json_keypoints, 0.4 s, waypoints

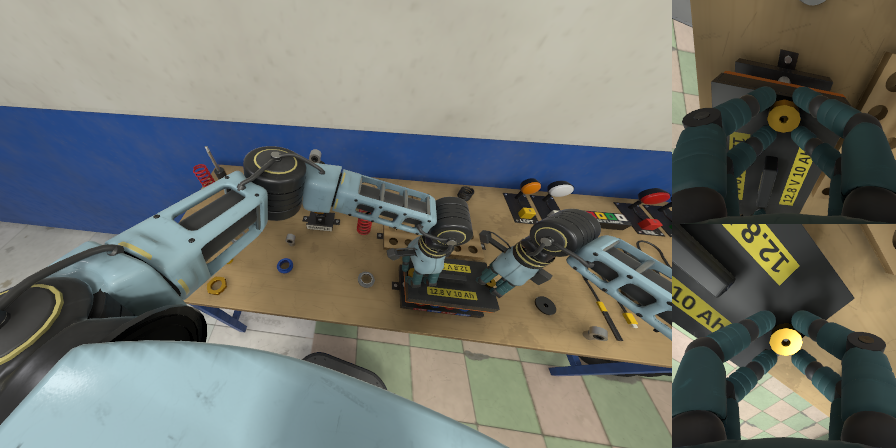R 443 -277 907, -1 0 -100, 85 -52 0, 12, tips 19 -14 131, 19 14 131, -19 14 131, -19 -14 131. L 407 -93 906, 0 0 -100, 92 39 0, 12, tips 19 14 131, 19 -14 131, -19 -14 131, -19 14 131. Base. Camera 123 21 1446, 55 19 -81, 32 -95 0
{"right": {"points": [443.6, -276.7, 1027.2, 429.4, -268.5, 907.3, 456.5, -285.1, 907.2], "thumb": [18.8, -14.1, 130.9], "index": [18.6, 13.8, 130.8], "middle": [-18.6, 14.1, 130.9], "ring": [-18.6, -13.8, 131.3]}, "left": {"points": [406.5, -93.1, 1026.5, 421.5, -87.0, 906.5, 392.0, -99.5, 906.4], "thumb": [18.5, 14.2, 131.3], "index": [18.6, -14.0, 131.0], "middle": [-18.6, -14.3, 131.1], "ring": [-18.6, 14.3, 130.9]}, "base": [0.0, 0.0, 0.000]}

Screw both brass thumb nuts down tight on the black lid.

{"right": {"points": [444.1, -275.7, 1026.9, 429.1, -282.4, 906.9, 458.2, -269.6, 906.8], "thumb": [18.8, -14.0, 130.9], "index": [18.6, 14.4, 130.8], "middle": [-18.6, 14.8, 130.9], "ring": [-18.6, -13.7, 131.4]}, "left": {"points": [406.0, -94.5, 1026.2, 409.2, -78.5, 906.2, 402.8, -110.1, 906.2], "thumb": [18.5, 14.1, 131.3], "index": [18.6, -14.4, 131.1], "middle": [-18.6, -15.0, 131.2], "ring": [-18.6, 14.9, 131.0]}, "base": [0.0, -0.1, 0.000]}
